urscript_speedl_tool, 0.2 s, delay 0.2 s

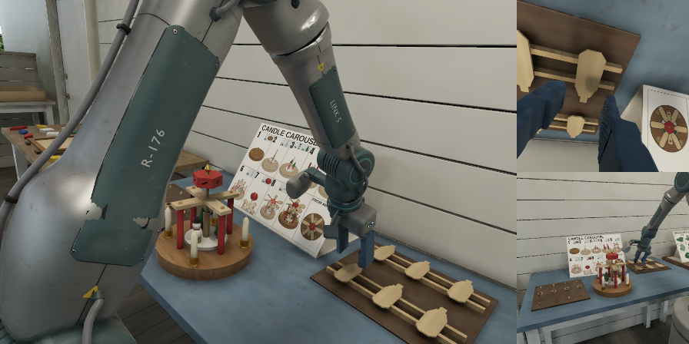R 224 368 623, 24 90 35, -65 -13 75, 45. Base. Camera 442, 2 31 95, 100 -7 0

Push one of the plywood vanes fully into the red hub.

speedl(in_tool([0.027, -0.019, 0.059, -0.01, 0.02, 0.01]), a=5)
rq_move(127)
set_base([0.000, 0.000, 0.00])
